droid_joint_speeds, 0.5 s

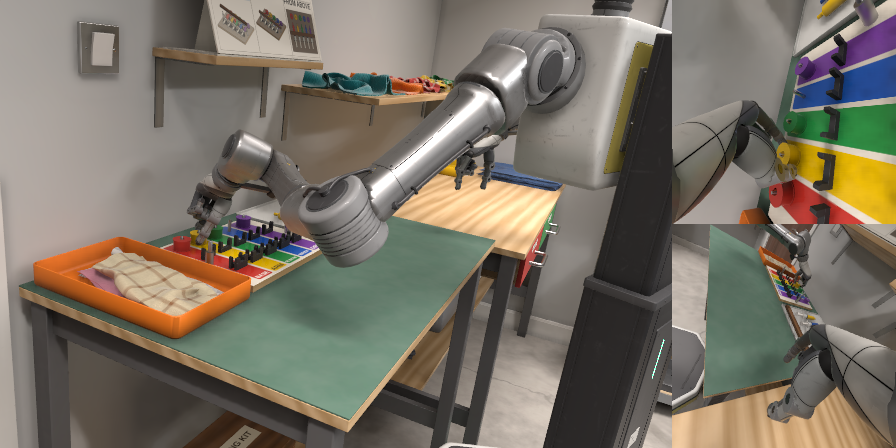R joints 98 80 -143 130 -33 1 99, 408 -222 130, 0 0 -100, 34 94 0, 47, tips 12 8 134, 16 94 136, 7 47 81, -11 43 71. L joints 5 53 -15 108 29 -57 2, 588 493 35, 14 35 -93, -93 37 0, 18, tips 15 -27 134, 16 -74 135, 7 -48 68, -12 -47 60. Torso joints 757. Base. Camera -400 1083 434, 68 -68 -29, -68 -73 11

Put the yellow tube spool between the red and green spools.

[0.00, 0.00, 0.00, 0.00, 0.00, 0.00, 0.00, 0.55, 0.000, 0.000, 0.000, 0.000, 0.000, 0.000, 0.000, 0.000, 0.000, 0.000, 0.000, 0.000, 0.00, 0.00, 0.00, 0.00, 0.00, 0.00, 0.00, 0.77, -0.003, 0.018, 0.002, 0.000, -0.018, 0.002, 0.000, 0.000, 0.000, 0.000, 0.000, 0.000, 0.000, 0.000, 0.000, 0.000]
